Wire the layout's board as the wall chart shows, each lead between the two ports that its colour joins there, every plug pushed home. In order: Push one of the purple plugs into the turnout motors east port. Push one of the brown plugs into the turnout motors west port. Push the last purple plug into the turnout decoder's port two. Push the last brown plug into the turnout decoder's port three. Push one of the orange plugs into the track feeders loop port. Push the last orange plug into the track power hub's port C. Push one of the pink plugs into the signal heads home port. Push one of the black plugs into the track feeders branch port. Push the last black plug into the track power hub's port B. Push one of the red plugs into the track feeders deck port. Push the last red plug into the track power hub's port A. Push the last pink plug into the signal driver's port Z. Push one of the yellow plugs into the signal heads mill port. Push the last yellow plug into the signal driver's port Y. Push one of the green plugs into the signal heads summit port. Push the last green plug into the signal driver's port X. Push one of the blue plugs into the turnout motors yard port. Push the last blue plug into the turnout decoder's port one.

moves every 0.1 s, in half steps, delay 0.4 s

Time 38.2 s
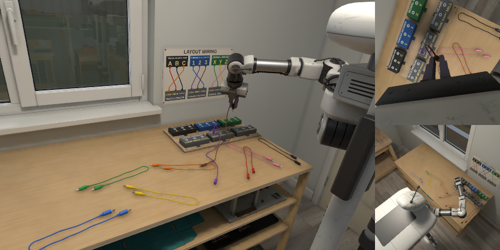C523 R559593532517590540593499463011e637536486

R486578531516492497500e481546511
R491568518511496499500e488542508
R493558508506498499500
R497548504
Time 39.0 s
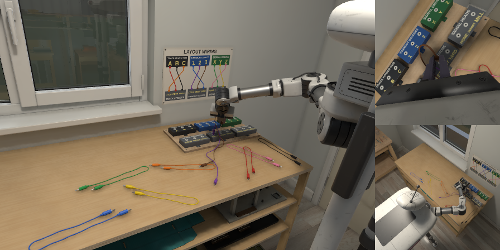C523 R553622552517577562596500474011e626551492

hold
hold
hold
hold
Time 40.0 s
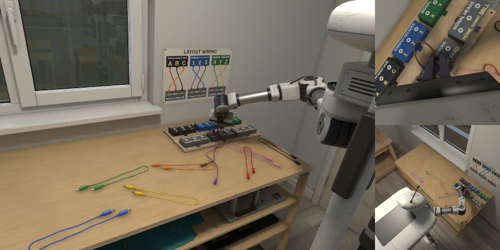C523 R552629552517576563596500474011e625554492

R500506500
hold
hold
hold
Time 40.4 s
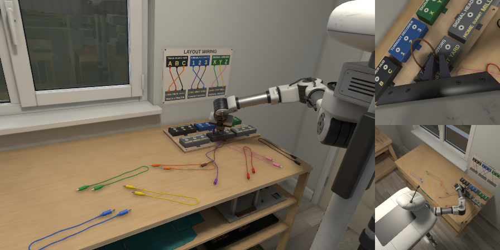C523 R553631552517576563596500474011e624556492

R500508500
R501512502
R501518502
R501522502
R501522502
R502526504
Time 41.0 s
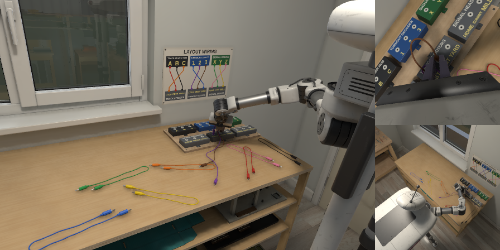C523 R553632552517575564596500474011e624556492

R502526504
hold
R502508499
R502500499
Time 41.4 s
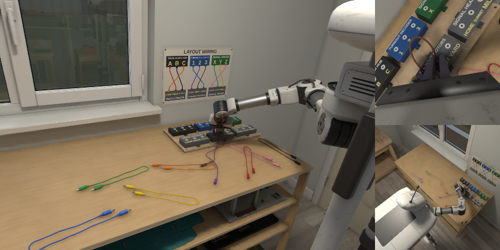C523 R553633552517575564596500474011e624557492

R501498497
R501496497
hold
hold
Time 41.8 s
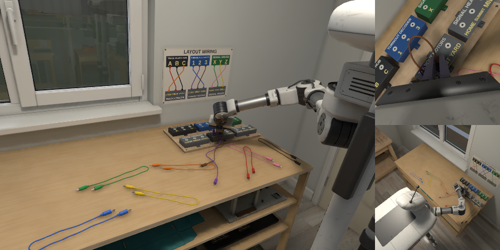C523 R553634552517575564597500474011e624558492

R502504499
R502510499
R502516499
R503518501
R502512499497500499500
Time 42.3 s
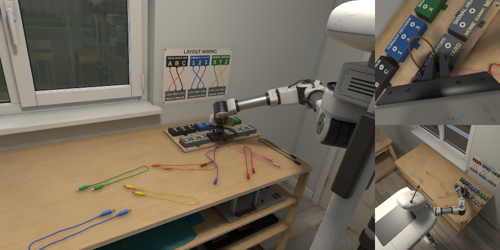C523 R553634552517575563597500474011e624558492

R501504497
R501500497
hold
hold
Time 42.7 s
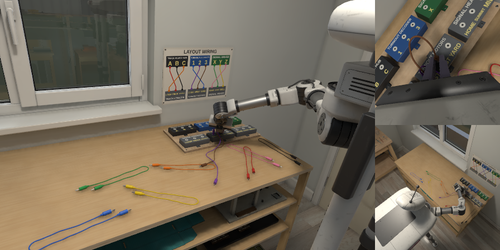C523 R553634552517575564597501474011e624558492

R501500497498500501510
hold
hold
hold
hold
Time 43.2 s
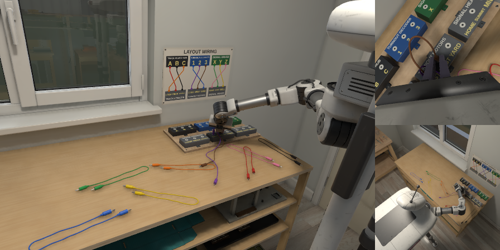C523 R553634552517575564597500474011e624557492

hold
hold
hold
R499496498
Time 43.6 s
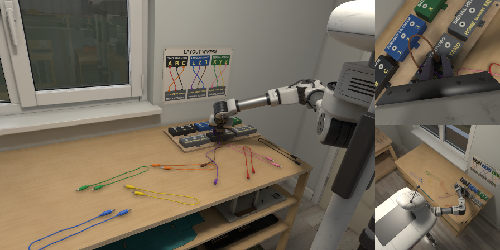C523 R553635551517575563597500474021e624557492

R498488492
R493470477e504490500
R489450457
R484438441494500501500
R479438437484500503500
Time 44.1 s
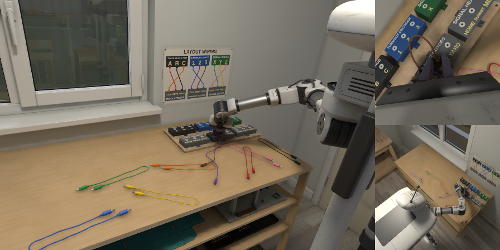C523 R553634551517576563597500474021e624557492

R478448435472500506500
R478460440464502508500
R476470440462502509500
R475476441460500510500
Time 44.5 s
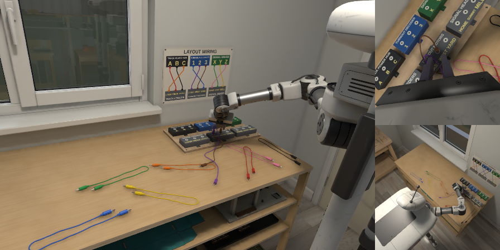C523 R550624542516577561597500474021e626553492

R474482439461500512500e498516501
R474488439461500512500e496522502
R471494438460502510500e493528503
R469496439460502510500
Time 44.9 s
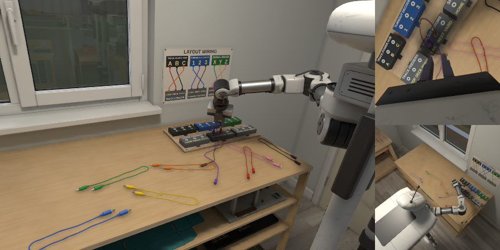C523 R545616529511590541596500474021e627549491

R469502439460500510505
R469504439461500512500
R469502439461500512500
R469502439461500512500
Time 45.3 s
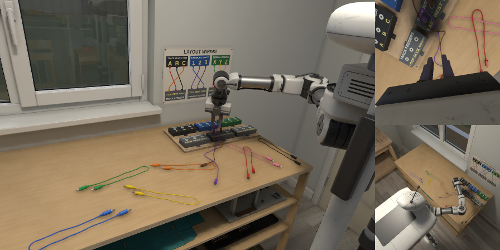C523 R540613517504599515596500473021e626552492

R469502439461500512500
R470502441461502512500
R472504440461502512500
R472506440461500512500
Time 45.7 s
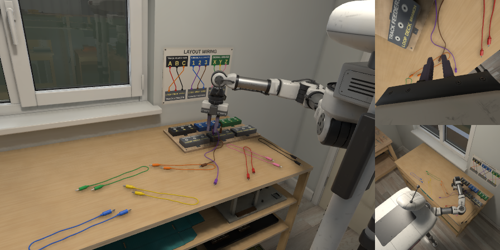C523 R533614504497599488596500473026e624559492

R474512439461500512500
R477518442461500512500
R483526446461500512500
R489534448461500512500
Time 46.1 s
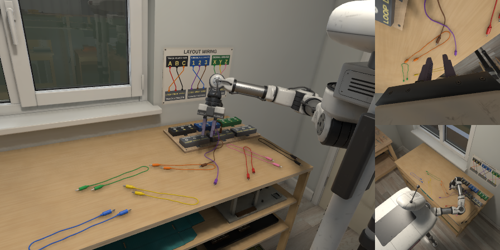C523 R527614492489592461596500472026e621567492

R496544453465502510500
R503554459475502507500
R507556468485500505500
R510550478
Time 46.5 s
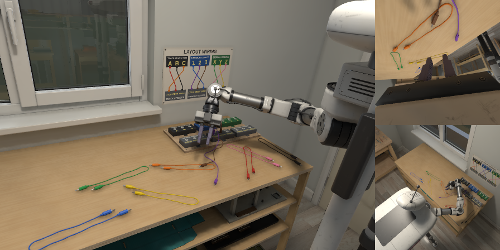C523 R523619480482577438596500472026e620579490

R509538487
R507522492
R505512496
hold
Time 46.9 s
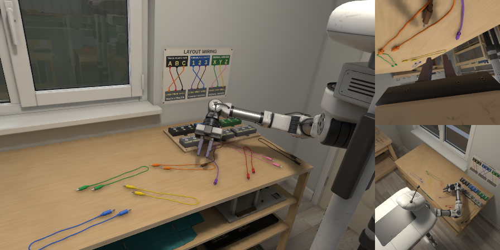C523 R524629472478564427596500472026e621592485

hold
hold
R511502486
R526506470
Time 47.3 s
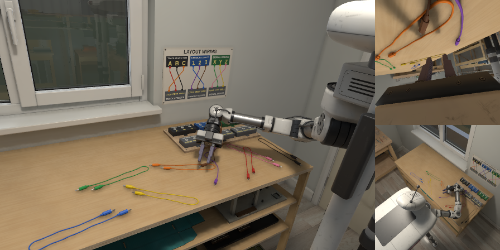C523 R525634471478564427596500472026e623595483

R541514454500502500500
R547522445498504501500
R546532447498504501500
R538540458499504498500
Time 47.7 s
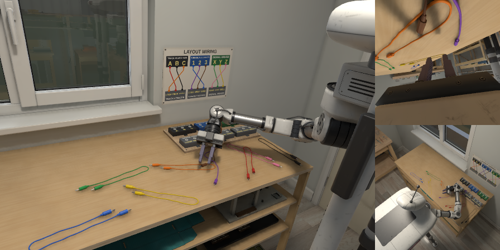C523 R526634469478565427596500472026e624595483

R523540474
R511534486500500500500
R505526496
R502516499
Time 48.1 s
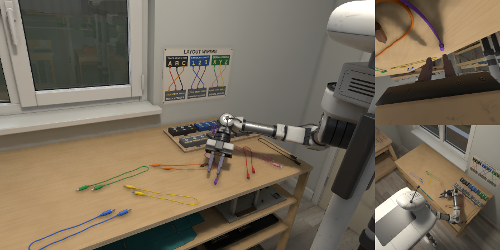C523 R535639459476564427595501469026e635600477

hold
R500506500
hold
hold
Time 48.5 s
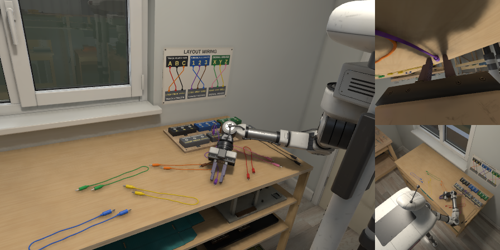C523 R538645456476564427595500469026e638603473

R500504500
R500502500502500499474
hold
R500500500
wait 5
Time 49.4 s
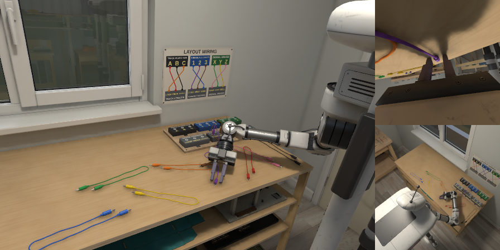C523 R538645456476564427595500469026e638603474

hold
R499492503
R500480504502500499500
R500460518509502496500
R499446531519502493500
R500440551529504491500
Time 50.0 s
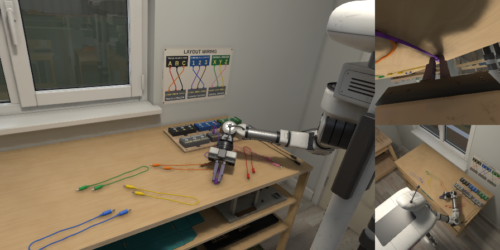C523 R538645456476564427595500469011e638603474

R499442569534504488500
R499446587538506487500
R498448598537506485500
R498454609537506485500
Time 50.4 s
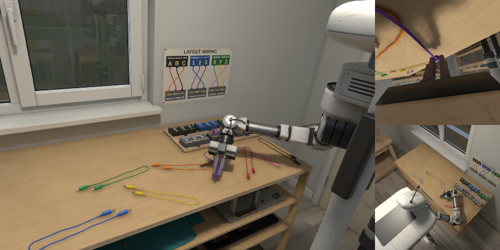C523 R538638460477570432595500468011e639598477

R498458614535504486500e472430529
R498462618533504487500
R497466621533504487500
R498470623533504487500
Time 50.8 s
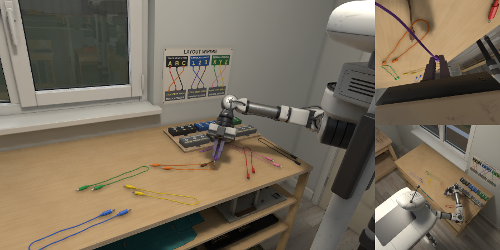C523 R537627476482586453593500464011e636581485

R498476623533504487500
R499482624533506487500
R500484626533506487500
R500488626533504487500
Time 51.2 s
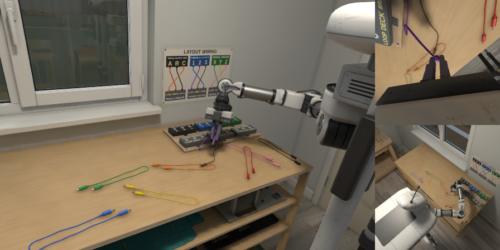C523 R537619500490596475592499461011e629568490

R500492626534504484500
R498500627534504484500
R498506627536506483500
R500512622538506482500
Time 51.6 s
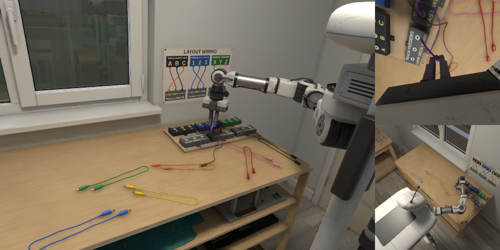C523 R536614526499600497591500458011e621557493

R501518615538504482500
R499528602537504480500
R499538587537504480500
R498544567535504481500
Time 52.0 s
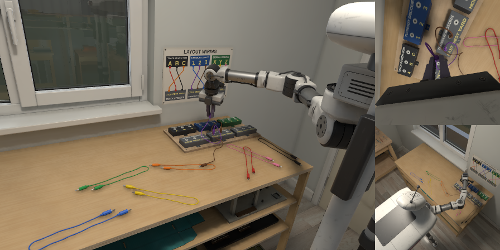C523 R536613551511597520589500455011e608552494

R501546550530504484500
R501544530519502489500
R501540517511500495500
R501528506505500497500
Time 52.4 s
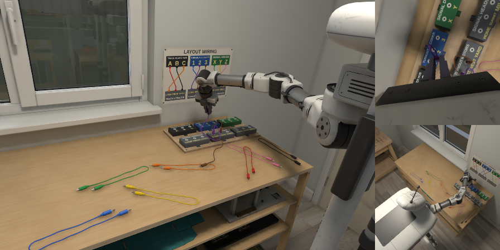C523 R536617572524587543588500452011e593554493

R500518500
R500508500
hold
hold
